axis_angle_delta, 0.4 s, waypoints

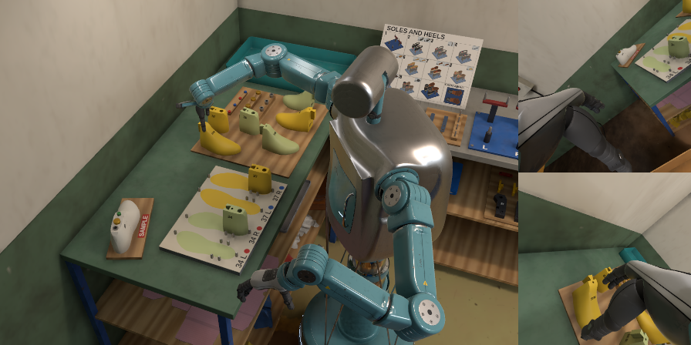R 471 -563 991, 0 0 -100, -20 -98 0, 83, tips 15 -2 125, 22 95 126, 4 95 126. L 450 350 1098, 0 0 -100, -87 50 0, 96, tips 15 12 123, 21 -106 124, 4 -106 125. Base. Camera 619 1122 2246, -15 -72 -67, -97 23 -3

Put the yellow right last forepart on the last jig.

right position: -2.6 -3.9 -0.1; rotation: -0.02 0.00 -1.00 21.4; thumb: 0.0 0.0 0.0; index: 0.0 0.0 0.0; middle: 0.0 0.0 0.0
left position: 0.0 0.0 0.0; thumb: 0.0 0.0 0.0; index: 0.0 0.0 0.0; middle: 0.0 0.0 0.0
base: 0.0 0.0 0.0
